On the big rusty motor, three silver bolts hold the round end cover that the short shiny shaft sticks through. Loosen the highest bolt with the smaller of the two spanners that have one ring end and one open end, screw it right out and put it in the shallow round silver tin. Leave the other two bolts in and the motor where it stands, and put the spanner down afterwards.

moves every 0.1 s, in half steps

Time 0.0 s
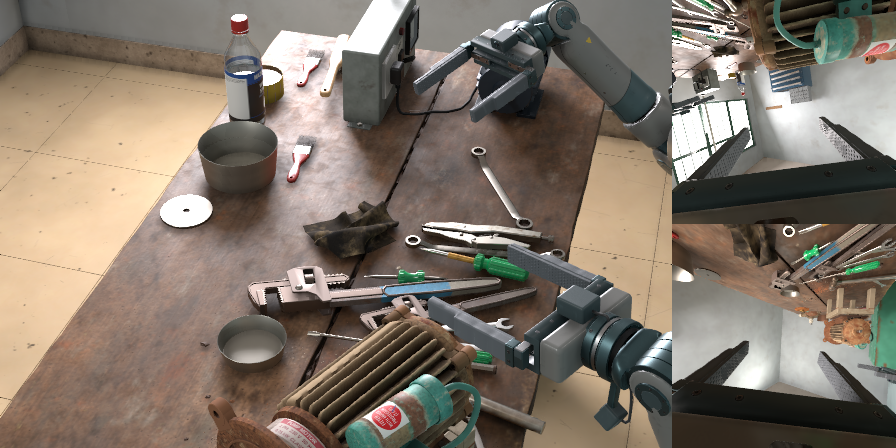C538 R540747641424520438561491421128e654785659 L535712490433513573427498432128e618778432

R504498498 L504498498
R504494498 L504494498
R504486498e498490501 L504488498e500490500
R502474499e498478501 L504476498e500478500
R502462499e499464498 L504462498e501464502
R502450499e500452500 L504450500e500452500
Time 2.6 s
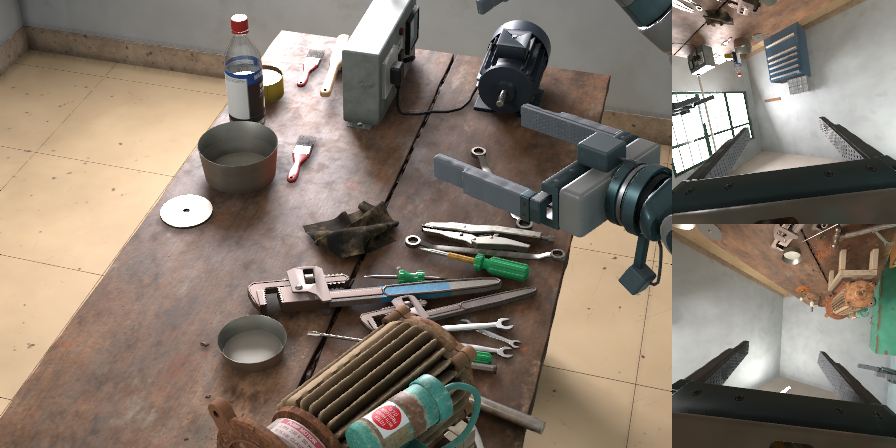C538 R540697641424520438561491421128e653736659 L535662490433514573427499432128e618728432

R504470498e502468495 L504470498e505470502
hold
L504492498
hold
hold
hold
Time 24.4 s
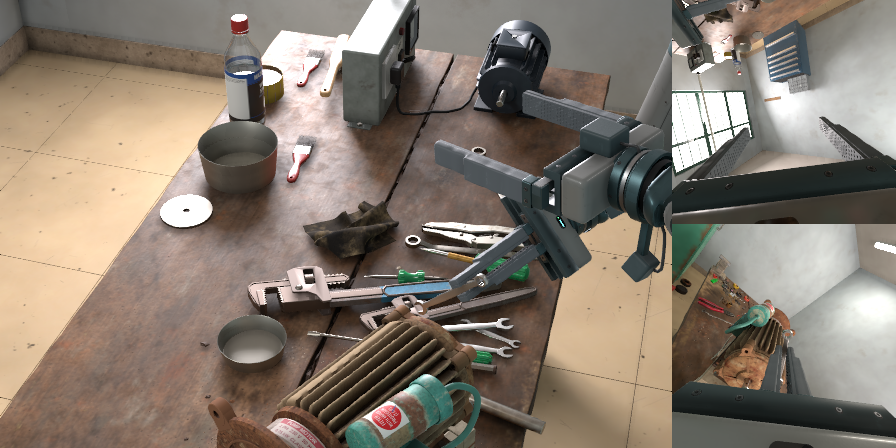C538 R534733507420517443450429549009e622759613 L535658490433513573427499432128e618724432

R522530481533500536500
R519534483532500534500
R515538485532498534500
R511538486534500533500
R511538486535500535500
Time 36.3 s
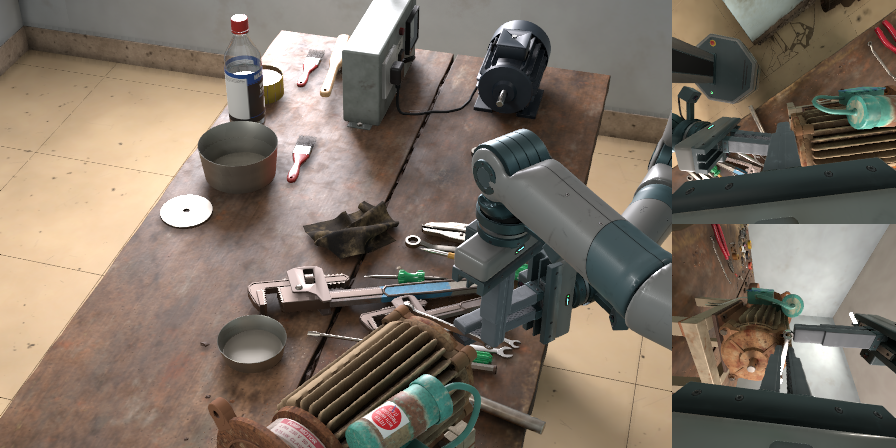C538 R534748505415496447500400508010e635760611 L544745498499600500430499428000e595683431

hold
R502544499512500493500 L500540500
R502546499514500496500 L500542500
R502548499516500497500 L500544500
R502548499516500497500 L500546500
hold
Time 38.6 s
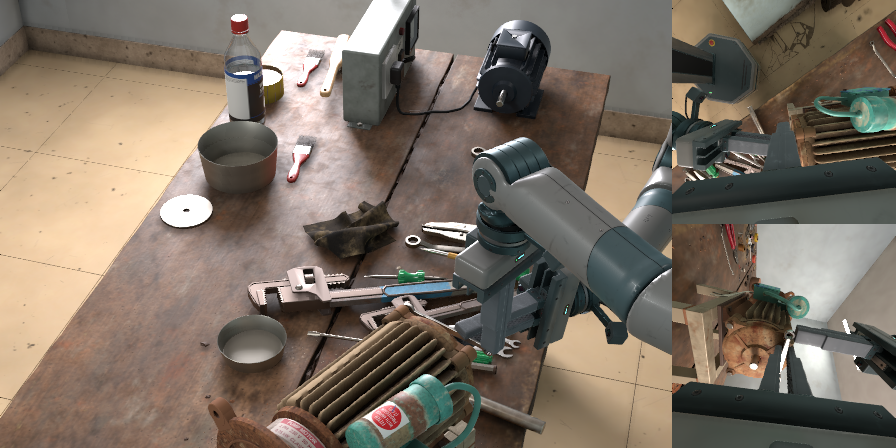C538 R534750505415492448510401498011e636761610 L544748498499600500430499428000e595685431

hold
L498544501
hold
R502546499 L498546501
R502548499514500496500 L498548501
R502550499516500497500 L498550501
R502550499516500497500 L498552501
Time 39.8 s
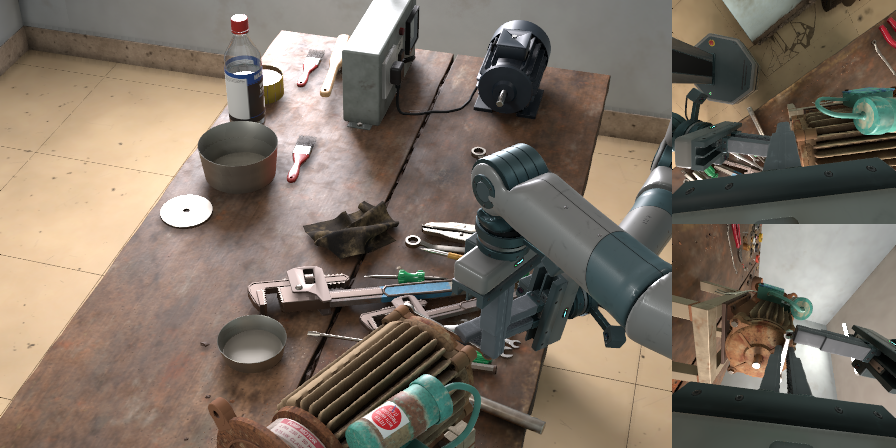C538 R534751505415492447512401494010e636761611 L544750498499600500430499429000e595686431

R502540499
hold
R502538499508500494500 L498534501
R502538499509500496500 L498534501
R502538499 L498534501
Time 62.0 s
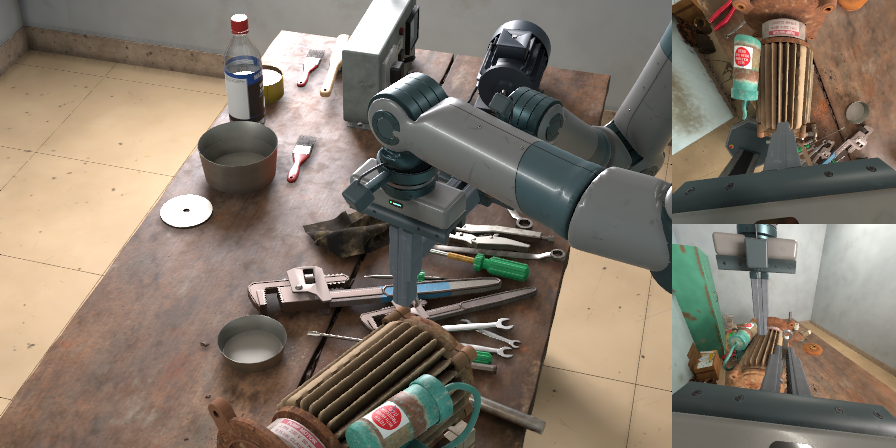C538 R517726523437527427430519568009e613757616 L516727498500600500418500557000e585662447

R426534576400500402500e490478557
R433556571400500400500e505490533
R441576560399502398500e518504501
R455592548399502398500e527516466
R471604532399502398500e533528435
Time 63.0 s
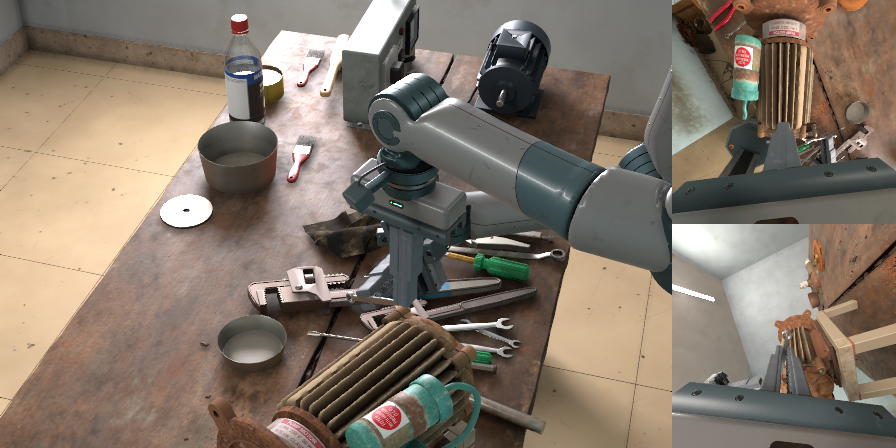C538 R505762535449485415540583461009e623762604 L516727498500600500418500557000e585662447

R522540480460500458500
R510520483477500477500
R500508485
R496500486497500497500
hold
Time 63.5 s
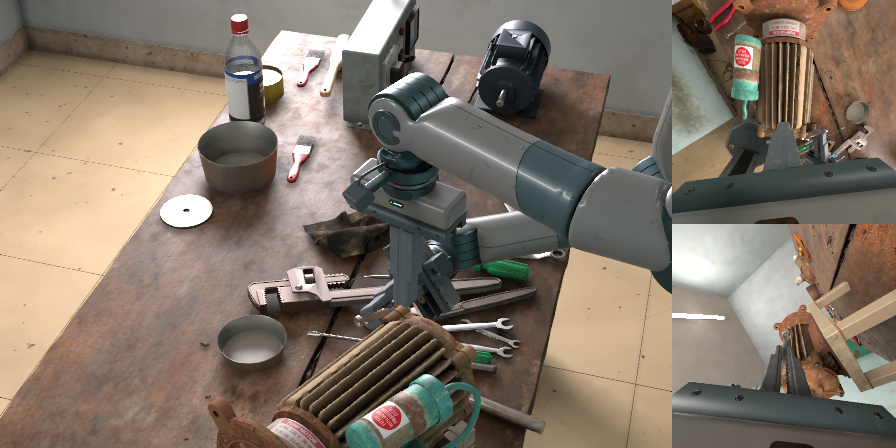C538 R506766531446481418551571450009e626763598 L516727498500600500418500557000e585662447

R499496494
hold
hold
hold
R507494497
R510492493
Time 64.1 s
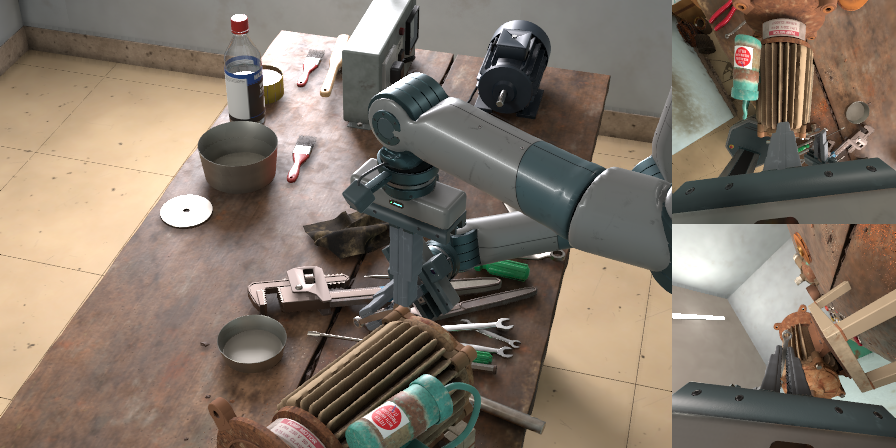C538 R506766531446481418551571450009e625763597 L516727498500600500418500557000e585662447

R513490490
R513488490
R512486488
R511488491
R507488495503500503500
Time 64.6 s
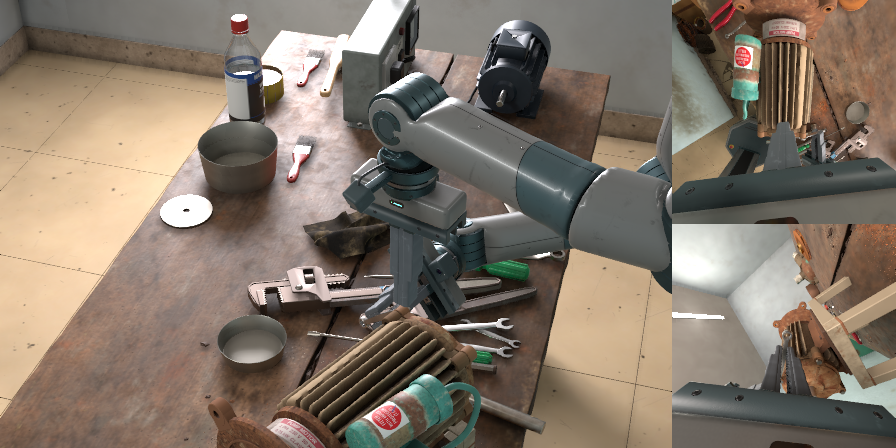C538 R508764529446481418550571451009e628763597 L516727498500600500418500557000e585662447

R501488502508500508500
R497484503513498514500
R494480507518498521500
R492474508523500527500
R491468510530500533500
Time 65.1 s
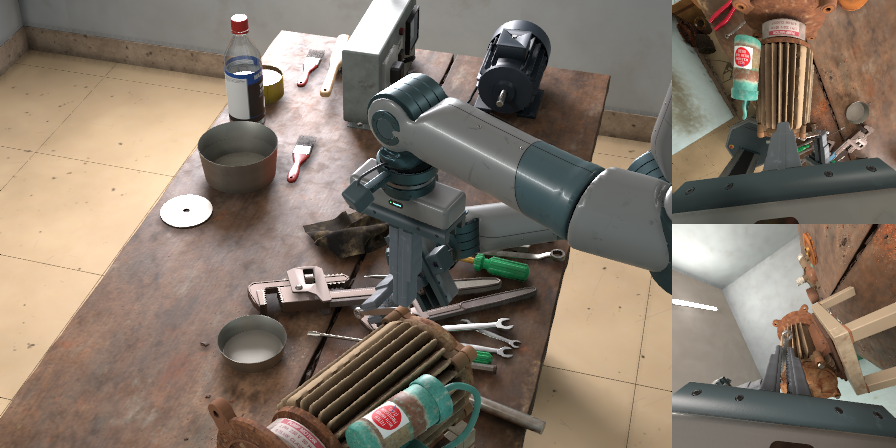C538 R506762531448485416542581460009e626763601 L516727498500600500418500557000e585662447

R490462511534500538500
R491460510535500539500
R494460507534500538500
R496458506534500538500
R499456503533498536500
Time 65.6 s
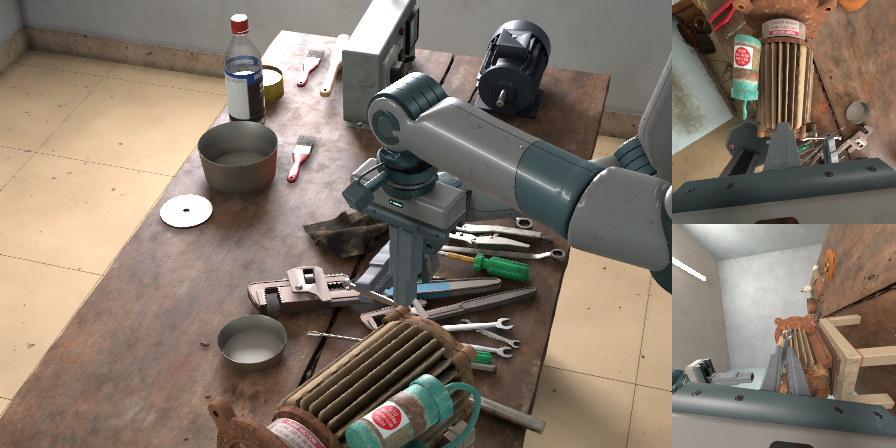C538 R504755533451494413520596481009e621761608 L516727498500600500418500557000e585662447

R501456502533498536500
R502456499531498537500
R506456498531498537500
R507458495531498537500
R508458494533498536500
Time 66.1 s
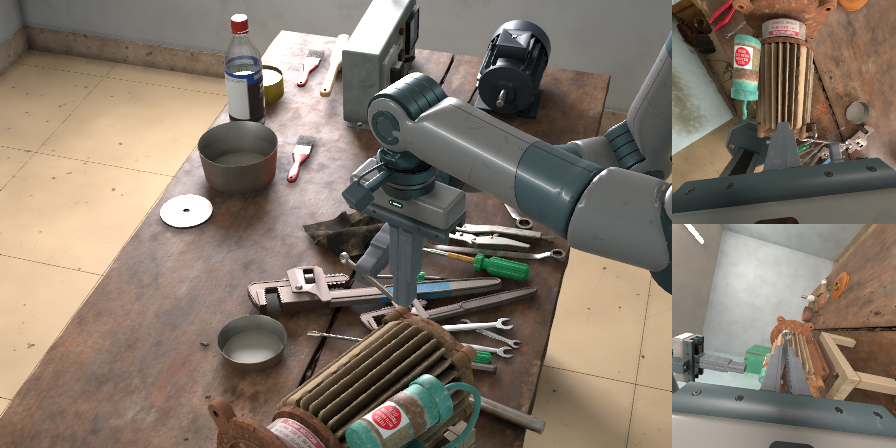C538 R503748533451503413494600507009e618758616 L516727498500600500418500557000e585662447

R512458493533498536500
R513458490533498536500
R515460489531498537500
R516462487531498537500
R518464486531498537500
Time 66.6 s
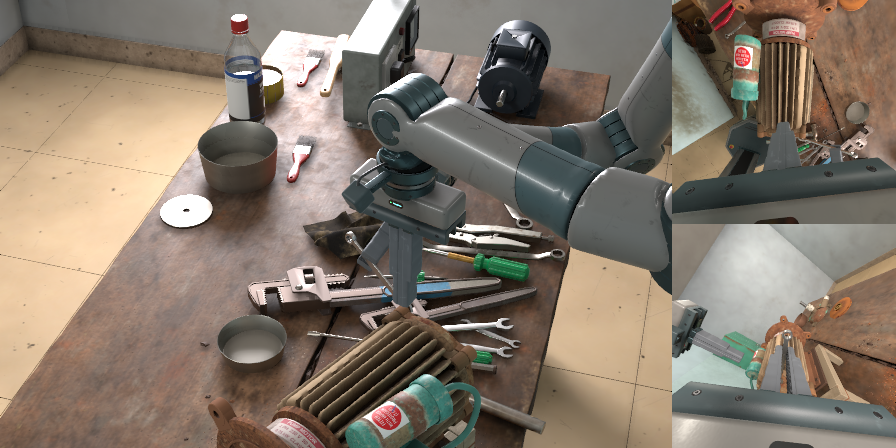C538 R505739532449513415467588534009e615756622 L516727498500600500418500557000e585662447

R519464483533498536500
R521466482533498536500e486496502
R522468481533498536500e488498497
R524470479533498536500
R525472478533498536500
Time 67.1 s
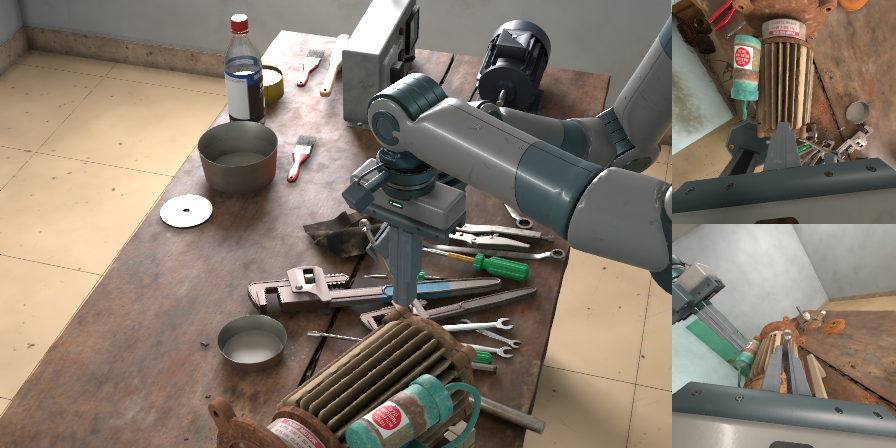C538 R508734529445520419449568552009e613755622 L516727498500600500418500557000e585662447

R527474477533496536500
R526476475533496536500
R528478475533498536500
R530480474533498536500
R530484474533498536500
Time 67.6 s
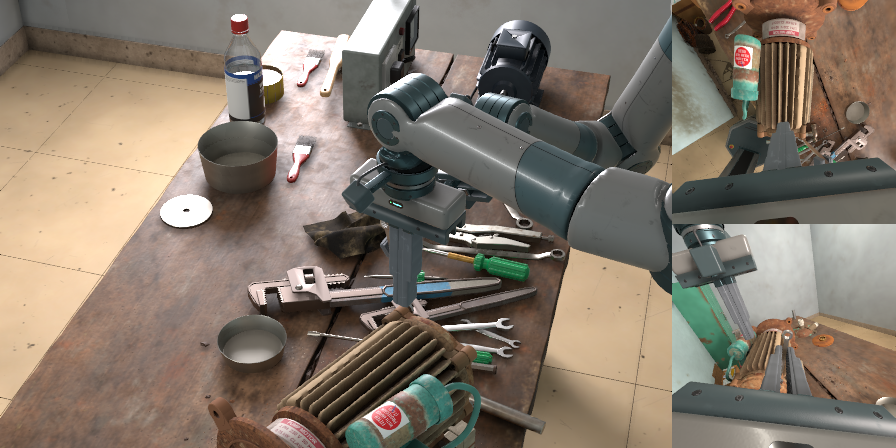C538 R513730524439525425434535566009e612756620 L516727498500600500418500557000e585662447

R530486474533498536500
R532488473533498536500
R532492473535498535500e506508478
R531494471535496535500e507508477
R531498471535496535500e508508479
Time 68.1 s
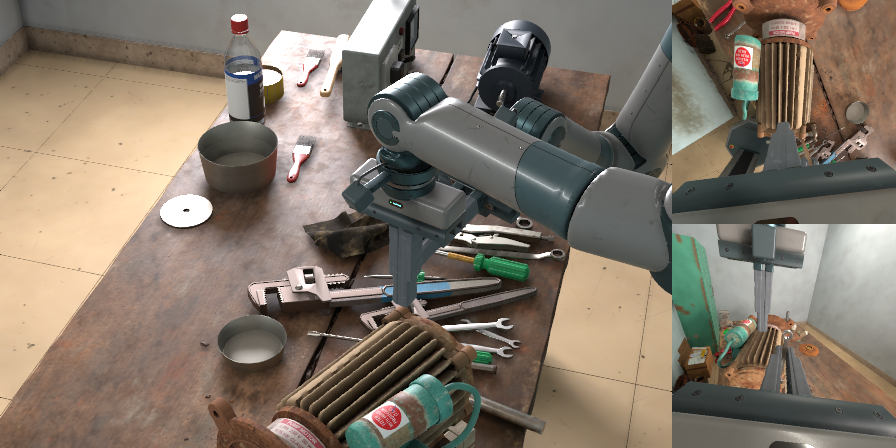C538 R518728519432527431429503571009e614758615 L516727498500600500418500557000e585662447

R532500473535496535500e512508482
R532502473536498537500e513508484
R532506473536498537500
R532508473536498537500
R530512474536498537500
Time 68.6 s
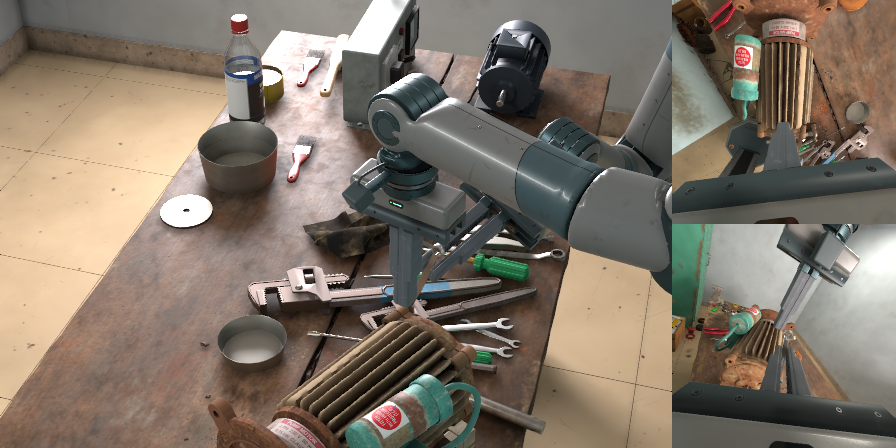C538 R524730513425524438434464566009e618760611 L516727498500600500418500557000e585662447

R528514475535498535500
R528516475537498534500
R526520475537498534500
R525522478538498536500
R524524479538498536500
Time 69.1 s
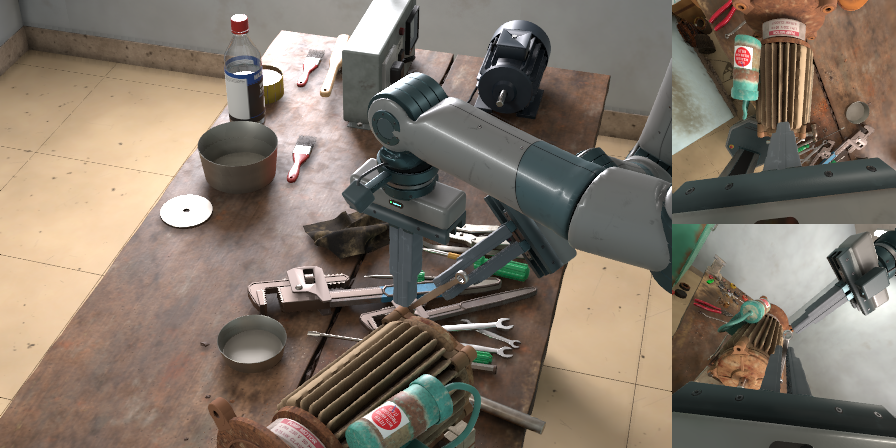C538 R529733509420519444447433553009e625761608 L516727498500600500418500557000e585662447

R522526481538498536500
R521528482538500536500
R520530485538500536500
R518532486538500536500
R514532487537500534500
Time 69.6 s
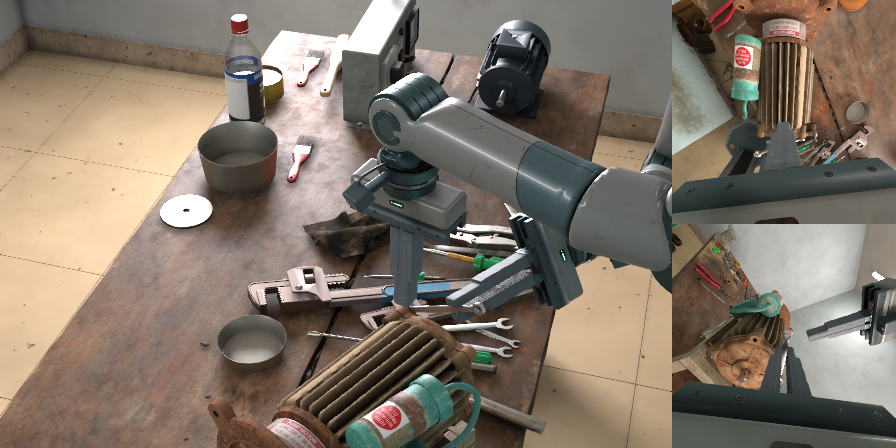C538 R532739505416511448468411532009e632762607 L516727498500600500418500557000e585662448

R513534490537500534500
R511534491537500534500
R510534493537500534500
R507532495533500531500
R506528498529500527500
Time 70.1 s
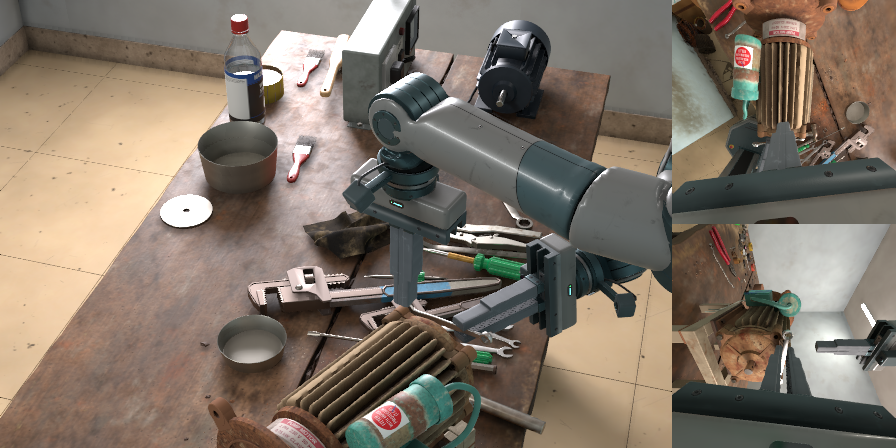C538 R534746504414503449492401509009e639762607 L516727498500600500418500557000e585663448

R504522498522500521500
R503516501518500516500
hold
R503504501
hold
hold
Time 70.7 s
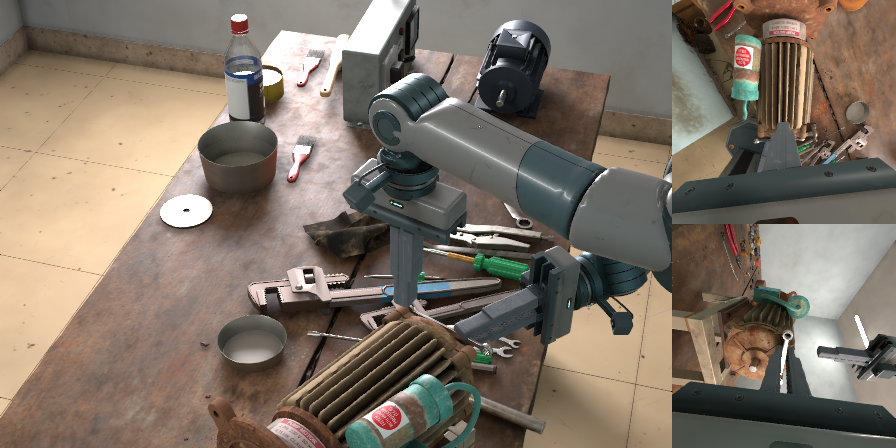C538 R534749504414500449500400500009e642761606 L516727498500600500418500557000e585662448

R503494501496502495500
R502488499491502489500
R507484497487502486500
R512484493488500488500
R519490488
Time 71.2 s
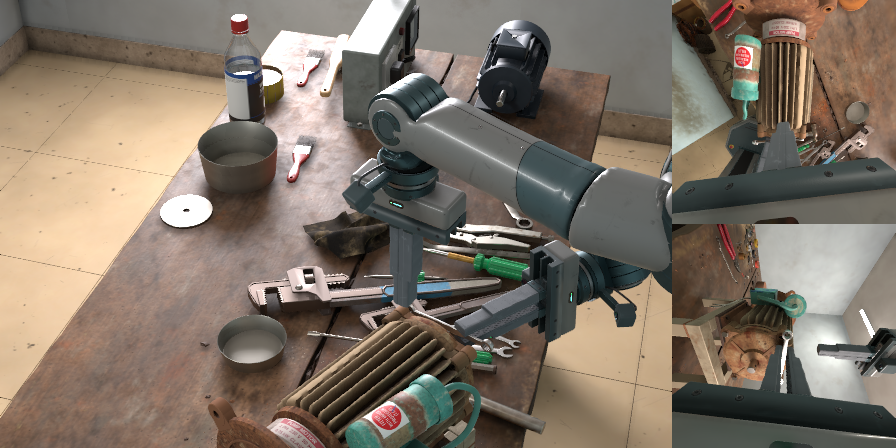C538 R534748503414503450493400506009e640762606 L516727498500600500418500557000e585663448

R520494487
R518496490
R511500495
R506500498
hold
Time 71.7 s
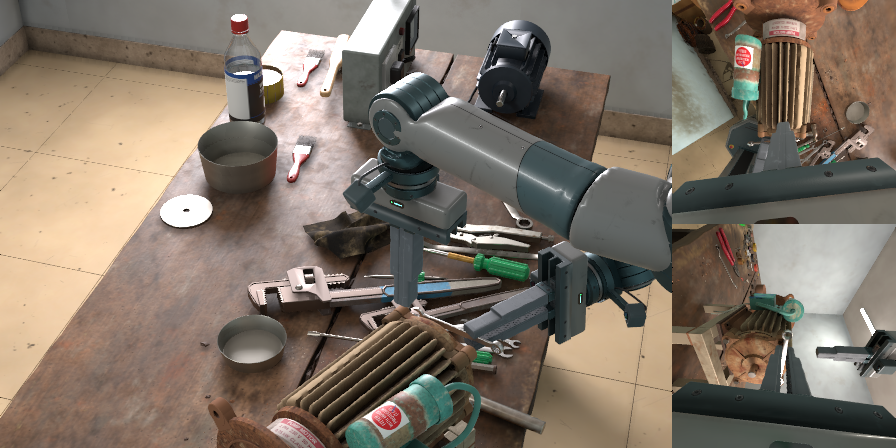C538 R537747502414503449492401507009e643762605 L516727498500600500418500557000e585662448

hold
R505484502488500488500
R508468508476502475500
R502448514457502457500
R491434519445502443500
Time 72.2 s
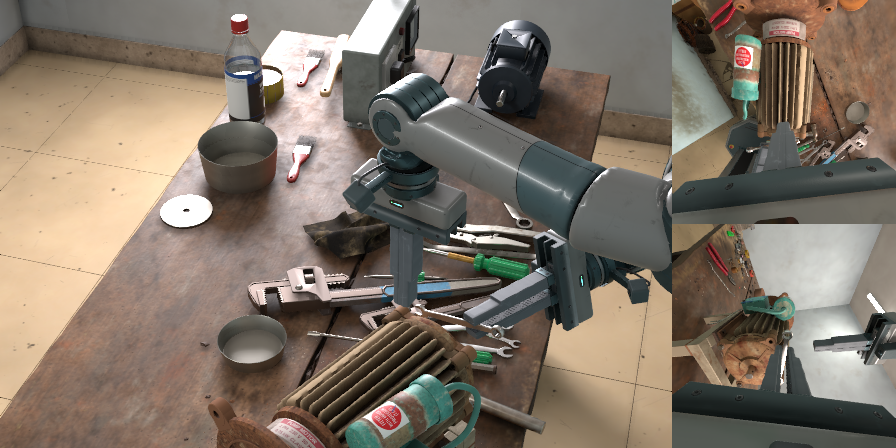C538 R537742504414509449477406523009e641762605 L516727498500600500418500557000e585662448

R473422529427500427500
R460416539417498414500
R449422553410498408500
R439432561406498405500
R435454570406500404500
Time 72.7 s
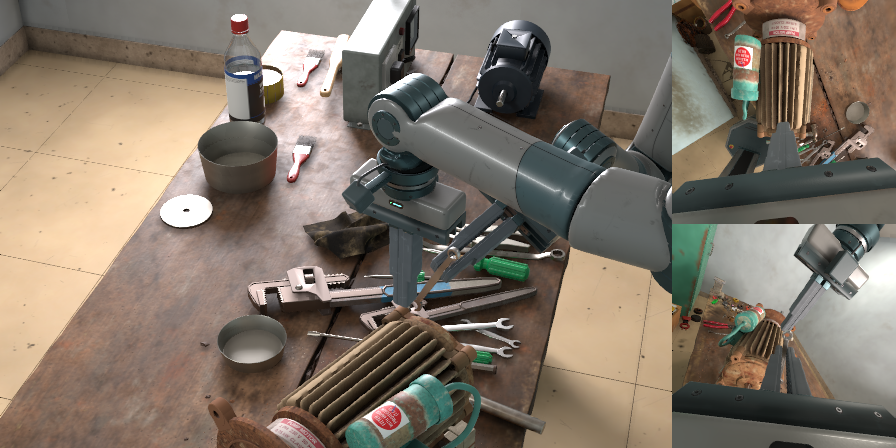C538 R526727514426525437433466566009e622761607 L516727498500600500418500557000e585662448

R428472575404500404500
R427496578403500403500
R425518578402500401500
R428540575400500400500e493484544
R434562568400502400500e508496518
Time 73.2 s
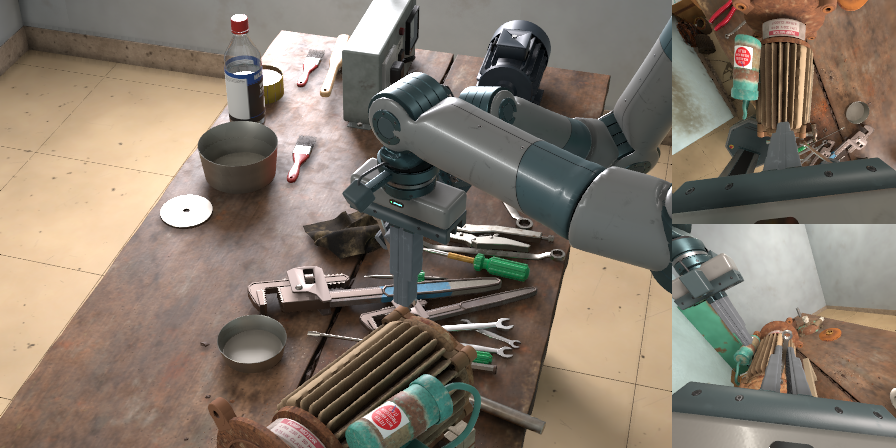C538 R510730530446522419444562554009e612756620 L516727498500600500418500557000e585662447

R446582556400502400500e522508486
R460598544399502398500e527520456
R476608526399502398500e532526429
R493612509399502398500e535530410
R513612490400502400500e542528401
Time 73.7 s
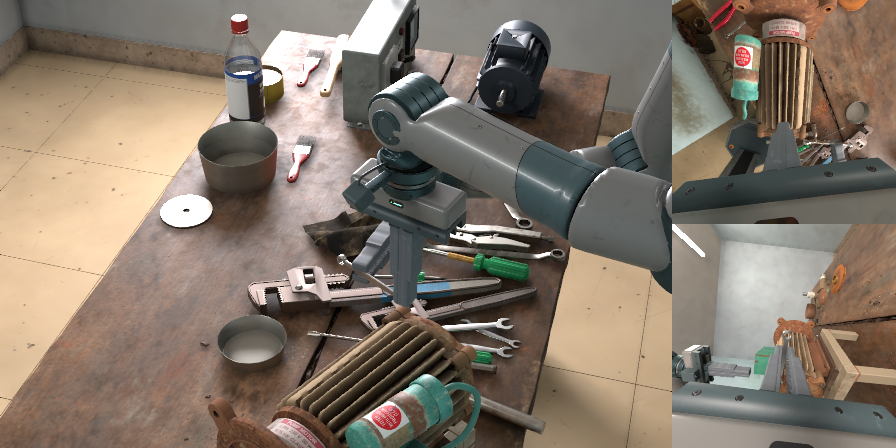C538 R503752537452496412511599489009e618760611 L516727498500600500418500557000e585662447

R528610475401502399500e548524396
R540596463409500407500
R545576458420500417500
R543552459436500434500
R537534464452500449500
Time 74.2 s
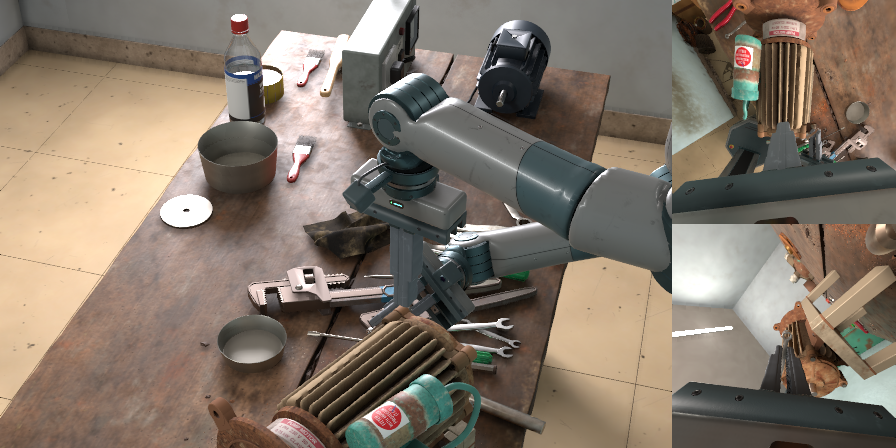C538 R510770530443477421561553441009e630764592 L516727498500600500418500557000e585662447

R524518474469500468500
R509508481
R499502487
R495498489
R499496492500500500500
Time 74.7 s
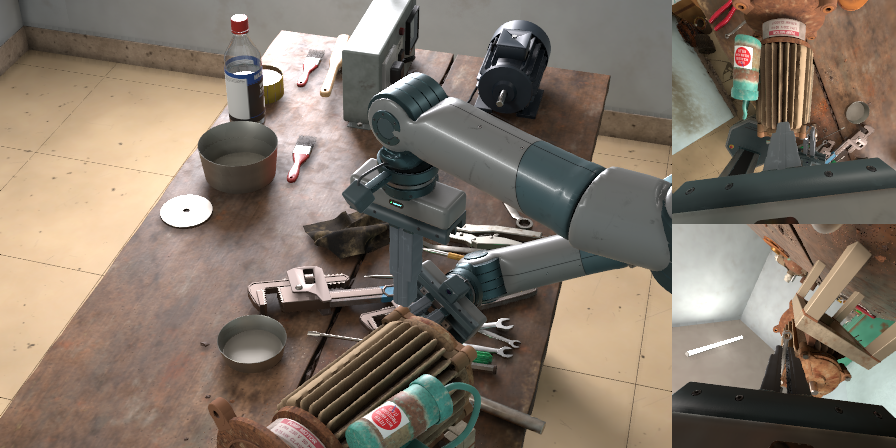C538 R511772526440475424566540436009e633764587 L516727498500600500418500557000e585662448

hold
hold
hold
hold
R504494498
R507488495
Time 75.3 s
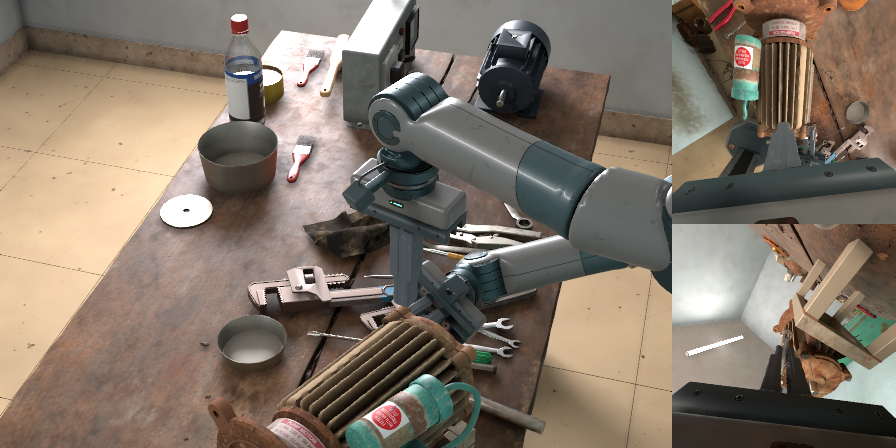C538 R511771526440475424566540436009e633764587 L516727498500600500418500557000e585662447

R508484494
R510484493
R510484493
R508486494
R504488498502500504500
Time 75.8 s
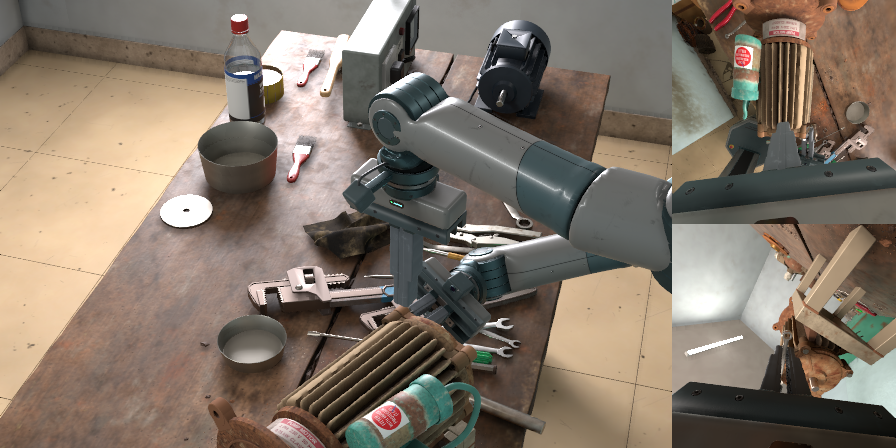C538 R513769525440476424566540436009e635764587 L516727498500600500418500557000e585662447

R499490503506500508500
R494486507513498516500
R491482508518498521500
R488478512525500526500
R485474515527500532500
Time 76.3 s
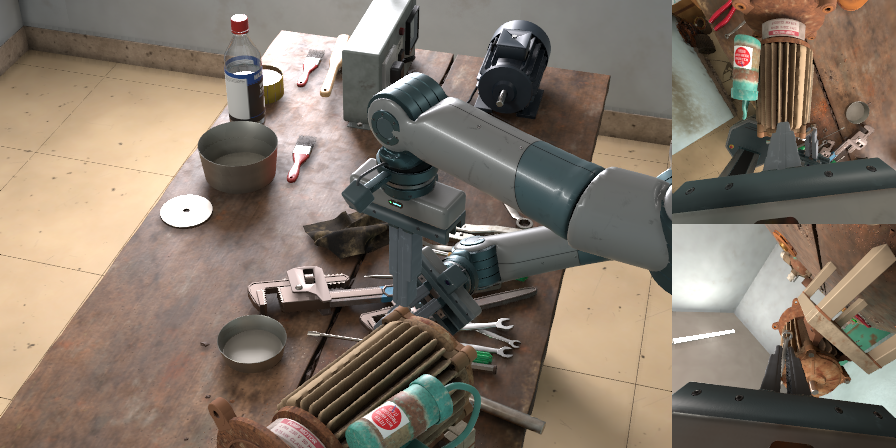C538 R511768526443478421561552441009e632764590 L516727498500600500418500557000e585662447

R483470516531500537500
R485468515531500537500
R487462515534500538500
R488460512534500538500
R490460511534498538500
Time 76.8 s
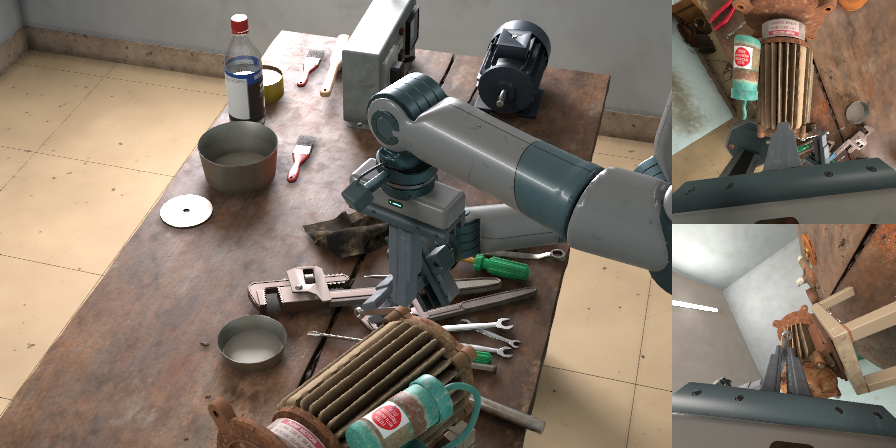C538 R507763531447485416544579458009e627763597 L516727498500600500418500557000e585662447

R491460508531498537500
R494458507531498537500
R495458504531498537500
R497458503531498537500
R498458501530498535500
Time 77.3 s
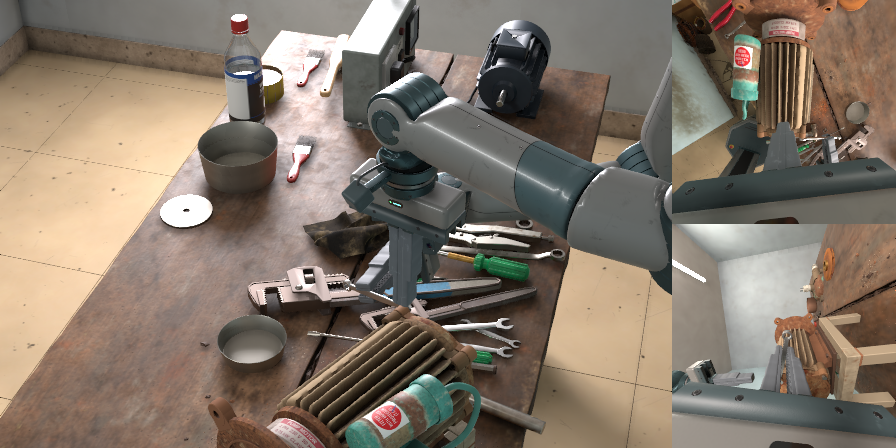C538 R504755533451494413519597483009e622761605 L516727498500600500418500557000e585662447

R502458499530498535500
R504456498531498537500
R505456496531498537500
R507458495531498537500
R508458492530498535500
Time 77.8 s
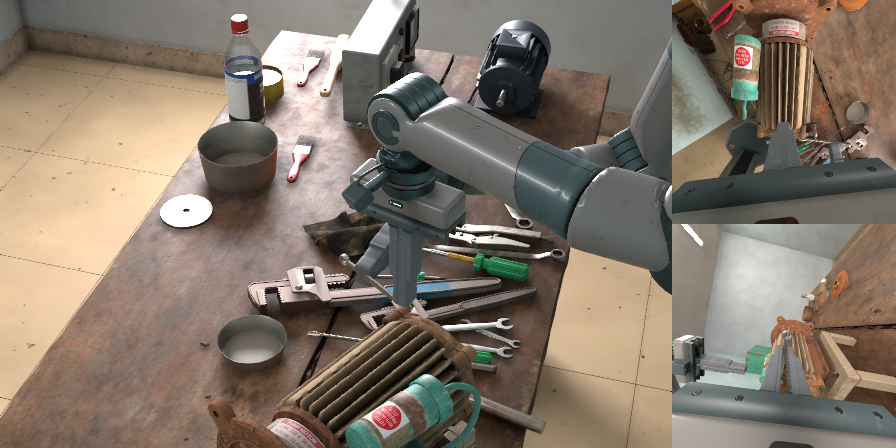C538 R503747534451504413493599508009e619759612 L516727498500600500418500557000e585662447

R511458491530498535500
R513460490530498535500
R514460487531498537500
R516462487531498537500
R517462484533498536500
